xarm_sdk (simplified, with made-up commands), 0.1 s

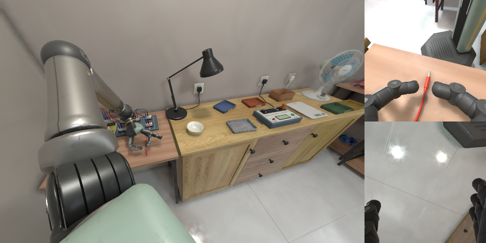R 322 -411 -5, 0 0 -100, 0 100 0, 126, tips 0 -75 145, 23 74 147, 0 74 147, -23 74 147. L 270 506 37, -8 -78 -61, -97 21 -14, 16, tips 0 18 129, 23 -102 129, 0 -16 131, -23 -103 129. Base. Head 45 38. Camera 113 62 552, 56 56 -62, 71 -71 0
right.set_servo_cartesian([322.4, -410.7, -5.2, 180.0, -0.1, 180.0])
right.set_gripper_position(850)
right.move_thumb(0.0, -75.3, 145.1)
right.move_index(23.0, 73.6, 146.7)
right.move_middle(0.0, 73.6, 146.7)
right.move_ring(-23.0, 73.6, 146.7)
left.set_servo_cartesian([269.5, 506.3, 36.6, -167.0, -50.9, -112.7])
left.set_gripper_position(108)
left.move_thumb(0.0, 17.8, 128.8)
left.move_index(23.0, -102.1, 129.4)
left.move_middle(0.0, -15.9, 130.9)
left.move_ring(-23.0, -102.5, 129.0)
base.move(0.0, 0.0, 0.0)
head.move(45.0, 38.1)

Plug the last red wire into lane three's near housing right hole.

right.set_servo_cartesian([322.3, -410.5, -5.0, 180.0, -0.1, 180.0])
left.set_servo_cartesian([269.0, 504.0, 32.8, -166.9, -50.1, -112.8])
left.set_gripper_position(110)
left.move_thumb(0.0, 17.9, 128.9)
left.move_index(23.0, -102.1, 129.3)
left.move_middle(0.0, -16.0, 130.8)
left.move_ring(-23.0, -102.8, 128.7)
